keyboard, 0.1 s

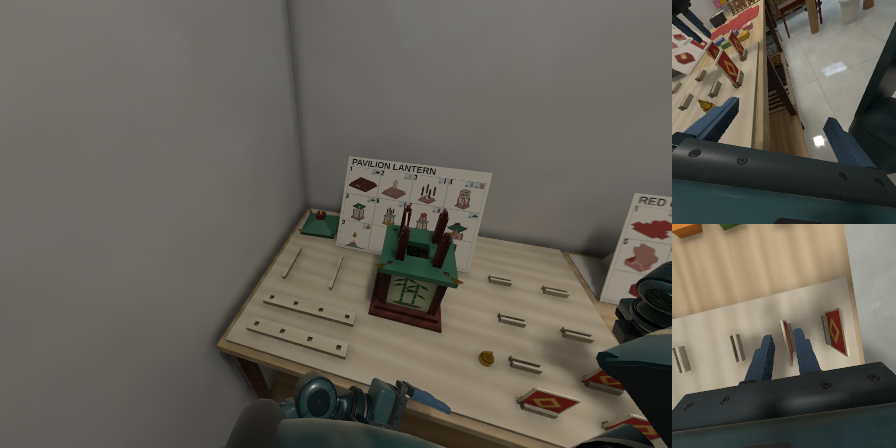R 553 473 191, 36 93 -11, -28 0 -96, 26. L 153 532 93, 90 39 -21, -41 55 -73, 110. Base. Camera 591, 0 62 79, 100 0 0

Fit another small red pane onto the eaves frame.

R> f13 x3
